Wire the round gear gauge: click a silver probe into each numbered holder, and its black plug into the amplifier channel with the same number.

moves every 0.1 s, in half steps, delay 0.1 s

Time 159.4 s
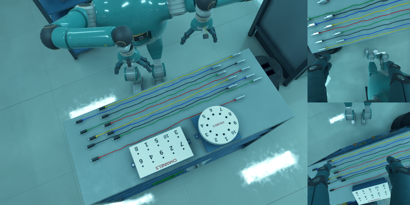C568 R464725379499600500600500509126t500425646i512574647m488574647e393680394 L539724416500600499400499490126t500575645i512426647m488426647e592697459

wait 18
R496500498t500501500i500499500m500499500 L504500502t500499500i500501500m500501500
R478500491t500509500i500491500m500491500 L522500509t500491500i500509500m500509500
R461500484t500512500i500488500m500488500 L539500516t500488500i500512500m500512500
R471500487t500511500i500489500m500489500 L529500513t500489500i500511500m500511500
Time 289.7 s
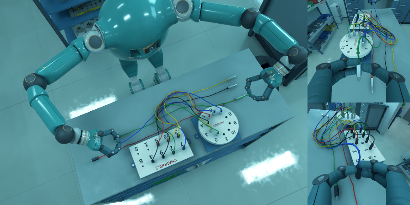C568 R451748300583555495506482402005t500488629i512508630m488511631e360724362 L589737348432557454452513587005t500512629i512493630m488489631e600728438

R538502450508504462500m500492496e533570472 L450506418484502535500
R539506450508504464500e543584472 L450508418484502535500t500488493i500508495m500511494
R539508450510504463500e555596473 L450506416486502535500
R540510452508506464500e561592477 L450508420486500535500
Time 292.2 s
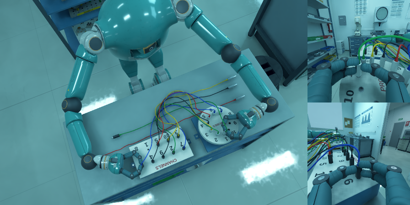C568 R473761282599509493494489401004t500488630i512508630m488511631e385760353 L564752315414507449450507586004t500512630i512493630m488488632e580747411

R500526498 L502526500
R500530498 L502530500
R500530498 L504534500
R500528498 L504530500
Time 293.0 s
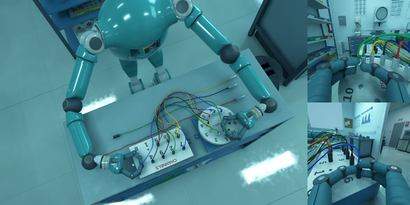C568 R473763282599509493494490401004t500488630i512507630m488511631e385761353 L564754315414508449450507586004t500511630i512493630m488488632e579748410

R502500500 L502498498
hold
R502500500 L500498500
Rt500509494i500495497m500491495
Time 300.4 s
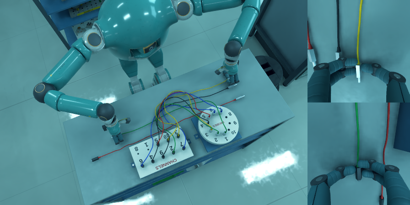C568 R439780319501598480535481408007t500485629i512504632m488514631e368725355 L582779392512598484461519590008t500513628i512490630m488488630e604715470

Rt500504499i500497497m500496498
L500502500
Ri500497498
hold
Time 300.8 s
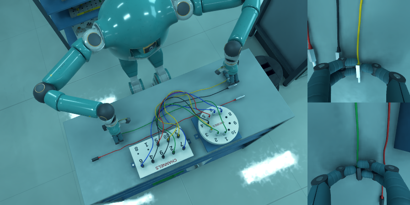C568 R439780319501598480535481408006t500486629i512504631m488512630e368725356 L582779392512598484461519590007t500513628i512490630m488488630e604715470

hold
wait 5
R500490500 L500494498
R500478498500500498500 L502480498
R502458498501502488500t500504499 L502460494495500510500m500503499
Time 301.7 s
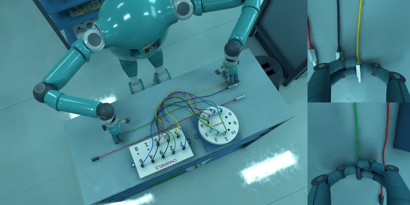C568 R439778319502598480535481408005t500486629i512504631m488512630e368724356 L582777392512598485461519590007t500513629i512490630m488488630e604715470

R504444496503504476500m500497499 L501446488491500520500t500497499i500502500
R508442494504504468500t500504498i500496498 L501440478487502527500i500502499m500504498
R514450491506504466500t500504498m500496499 L500440468486502531500t500496498i500503499
R517458487506504466500t500505497i500495497 L500446458486502531500t500495497m500505498
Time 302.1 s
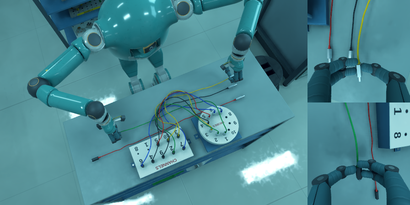C568 R441767318522596483527477406005t500487629i512504631m488512631e362719361 L582765387493597476458519589006t500513629i512491630m488488630e602710474

R519464485506504466500m500495498 L500450452486502531500i500504498
R521468485506506464500t500506497i500494497 L499454448486502533500t500494497m500506498
R521466487506506464500m500494497 L499454448486502533500i500504498m500506497
R521466487506504466500t500507497i500494496 L497454450486502533500t500493496i500505498m500507497
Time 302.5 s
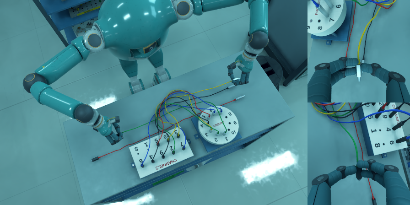C568 R446759315546588486517476405004t500487629i512504631m488512631e358718364 L581754376470589466455518588006t500512629i512491630m488488631e603713470

R521468487506504464500t500507496i500493496m500493497 L497454448486500533500t500492496
R521472485506506464500t500508496 L497454448486500531500i500506497m500508496
R521472485504506464500m500492496e491498510 L497456448486502531500t500491495m500509496
R523476485504504466500e492498508 L497462446486502531500i500507496
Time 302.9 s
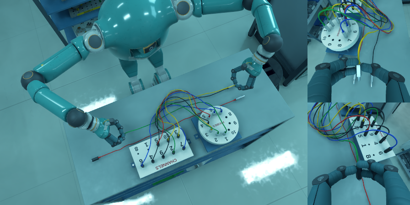C568 R452752312567573487507476403003t500487629i512503631m488512631e356718367 L580743365449575458452516586005t500512629i512492630m488488631e604718462

R525480485506504466500t500508496 L497470442486502533500t500490494m500510495
R527488483506506464500 L497478438486502533500e495532446
R529492482506506464500 L495486434486500531500t500489493i500508496m500511494e493532442
R529496482506504464500 L494496430486500531500e487542443
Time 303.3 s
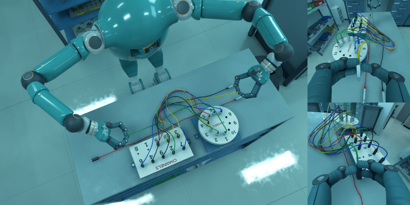C568 R458748308584553487497480402003t500488629i512503631m488512631e355721367 L579737351432556452450513586005t500512630i512493630m488489631e603725450

R531500482506504464500 L494502428486500533500e483544433
R533502480504506466500t500509495i500492495 L494506426486502533500
R533508480504506466500 L492508426486502531500
R533506482506504464500e518592491 L492508426486500531500
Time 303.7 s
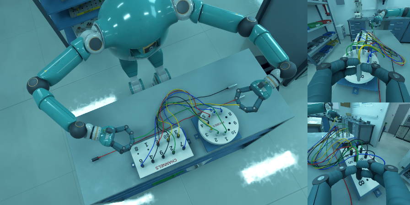C568 R466748304594530486489486402003t500487629i512504631m488512631e357733365 L578738335421532448449510585004t500512630i512493630m488489631e598735434

R533510482506504466500e528608493 L490508428486500531500
R541520484505506472500e538602492 L479520439487500525500
R547528486503504478500 L467530452491500518500
R540534492501502488500 L470538469497500512500
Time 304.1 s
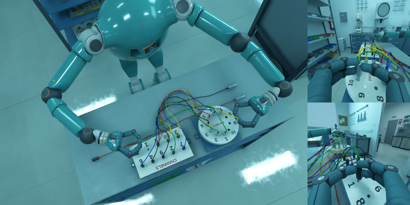C568 R475752301598509483484492402003t500487629i512504631m488512631e365754363 L573741322416512447448507585004t500512630i512493630m488489631e588742419

R528536495500502494500 L479536483
R514522499 L490522495
R504508500
hold
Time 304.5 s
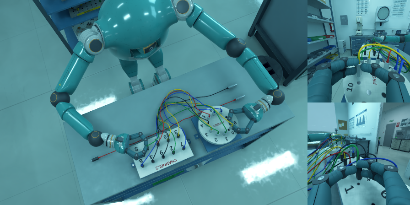C568 R479757300598507483483492402003t500487629i512504631m488512631e369759362 L570746320416509447448507585004t500512630i512493630m488489631e586745418

hold
R500508500510500497500 L500508500498500504500e492516496
R502514500516500493500 L500514498496500506500
R502516500512500495500e510526505 L500516498
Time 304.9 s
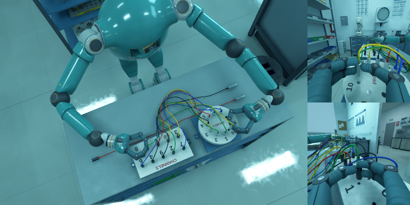C568 R479758300598505483483499401003t500487629i512504631m488512631e369761363 L570748320415507447447506585004t500512630i512493630m488489631e585747417

R500512500506500498500 L500510500
R500510500 L500512502
R500510500 L500512500
R500514500 L500514500
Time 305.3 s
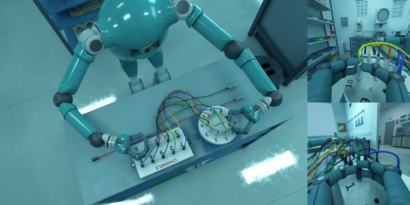C568 R479760300598505483483501401003t500487629i512504631m488512631e370764364 L570750320416506447447507585004t500512630i512493630m488489631e584749417

R500516500t500510494i500491494m500491495 L500516500
R500518500t500511494i500490494m500490495 L502520500
R500520500t500512493i500489493m500489494 L502522500
R500524500 L502522500
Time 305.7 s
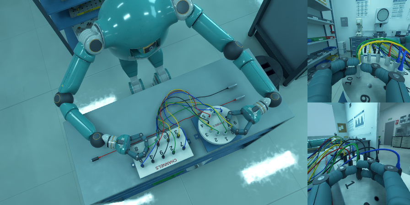C568 R479761300598504483483501401003t500488630i512503631m488512631e371765364 L570752320415506447447507585004t500512630i512493630m488489631e584749416

R500528500 L502526500
R500530498 L502530500502500500500
R500528498 L502532500
R500528500 L502528500
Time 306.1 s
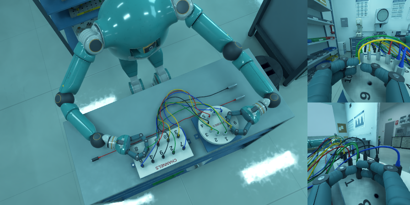C568 R479762300598504483483501401003t500488630i512503631m488511631e371767364 L570754320415505447447508585004t500512630i512493630m488488631e583750416

R500526500 Lt500488493i500508495m500512494
R500520500 L502520498
R502512500 L502512498
R502504500 L502504498
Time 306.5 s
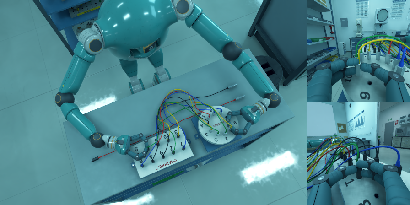C568 R479762300598504483483501402003t500488630i512503631m488512631e371766364 L570754320415505447447507585004t500512630i512493630m488488632e583750416

R502500500 L500500498
hold
R500500500
Rt500509494i500492495m500491495 Lt500489493i500507496m500511494
hold
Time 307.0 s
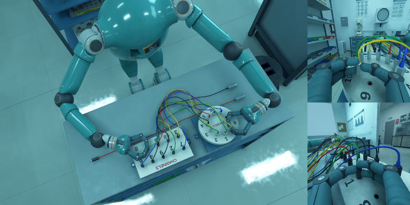C568 R479762300598505483483502401003t500488630i512503631m488511631e371765364 L570754320416506447447507585004t500512630i512493630m488489632e584750416

Rt500509495m500492496
Rt500506496i500497497m500495497 Lt500493495i500503497m500507496
Rt500500498i500506498m500501498 Lt500500498i500496499m500500498
Rt500495499i500512499m500505499 Lt500505500i500491500m500495499
Rt500495500i500512500 Lt500506500i500491500m500495499
Rt500495500i500510500m500504500 L500500500t500506500i500493501m500495500
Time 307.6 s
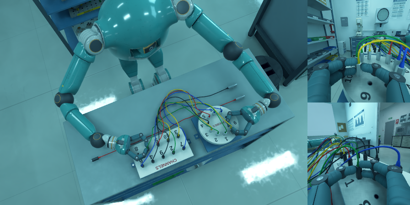C568 R479762300598505483483502401013t500484629i512513630m488515630e371765364 L570754320416506447447507585013t500515629i512486630m488485630e584750416

Rt500498500i500504500 Lt500503500i500497501m500498500
hold
hold
Lt500499500
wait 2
R500498500 L500498500
R496486502 L504486502
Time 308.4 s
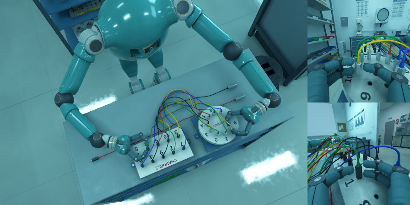C568 R479762300598505483483502401018t500482629i512517630m488517630e371765364 L570754320416506447447507585018t500518629i512483631m488483631e584750416

R488470503 L510472505
R470458504 L523462515
R454456506498498502500 L531458524502500498500
R450464505497496514500 L528462533505500490500
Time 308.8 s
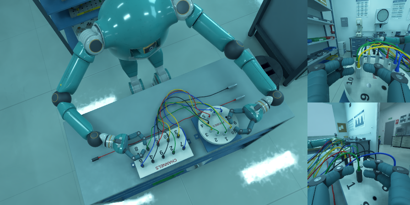C568 R474755300598505483483501401018t500482629i512517630m488517630e366760365 L574747322416506447447506585018t500518629i512483631m488483631e586747419

R454476498495492526500 L520472539511500479500
R458484494496490532500 L512484543515500473500
R458492492496492534500e484422491 L506490544514500469500
R458492492494492536500 L504492544514502467500
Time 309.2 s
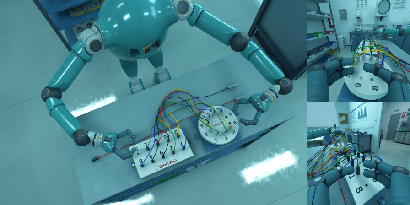C568 R464751300596524488489495401018t500482629i512517630m488517630e360744364 L577742331418524448448508585018t500518629i512483631m488483631e594741429

R460492494494490536500 L502492544516502469500
R460494492494490536500 L502492544516500469500
R460494492494492536500 L502494542516500467500
R460496492494492536500 L502498542516502467500
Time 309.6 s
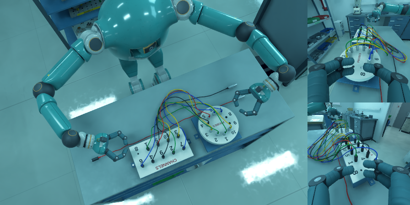C568 R455750299587549493498489401018t500482629i512517630m488517630e360733362 L578741340427549452450510586018t500518629i512483631m488483631e599733437

R462500492494492536500 L500502542516502469500
R462504492494490536500 L502506542516502469500
R460506494494490536500 L502510544516502469500
R460512492494492538500 L502518546516500467500
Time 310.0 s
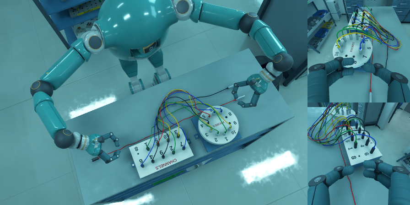C568 R445751297571570495508485401018t500482629i512517630m488517630e363727359 L579743350441571461454511588018t500518629i512483631m488483631e601727443

R460514492494492538500 L500524546516500467500
R462518494494490536500 L500528544516502469500
R462520492494492536500 L500530544516502469500
R460522492494492536500e510494495 L500532544516502469500e503478522
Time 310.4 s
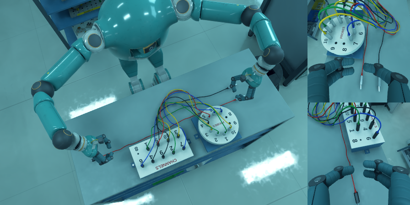C568 R436754295550587496519485403018t500482629i512517630m488517630e367724357 L579749360461587470457511590018t500518629i512483631m488483631e603723448

R460520494494490536500e514490491 L500532544516500469500
R462520494496490536500e514486491 L500532544516500469500
R462524492494492536500e514492491 L498534542516502469500
R462528492494492536500 L500538542516502469500
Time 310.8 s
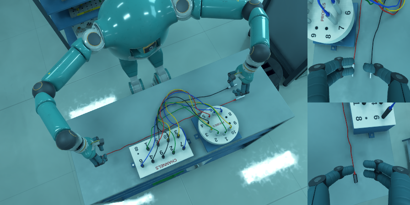C568 R426759294525597495529487405018t500482629i512517630m488517630e370722355 L580757370483597482459510591018t500518629i512483631m488483631e603720451

R464534494494492534500 L500540538514500469500
R468550496496492532500 L500554534515500473500
R476552495495494526500 L499552526511502479500
R486534497497496516500 L499532514505500488500
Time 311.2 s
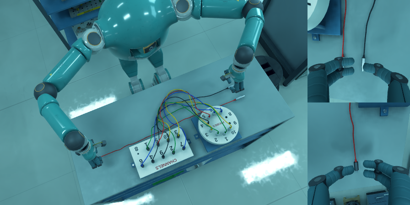C568 R418768293501600492537492408018t500482629i512517630m488517630e371724354 L580766378504600492462508592018t500518629i512483631m488483631e603721452

R494512500 L498510504502500496500
hold
R500500500 L500500500
R500504498 L502504500
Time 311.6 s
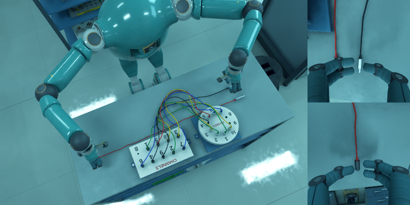C568 R416771292496599490539493408018t500482629i512517630m488517630e371724354 L580769379507600494462508592018t500518629i512483631m488483631e603721451

R496518498492502494500 L506520504492498496500
R490534501483502489500 L508534508484498493500
R490536503485502489500 L504534508486500493500
R494528500492502492500 L502530504492500496500
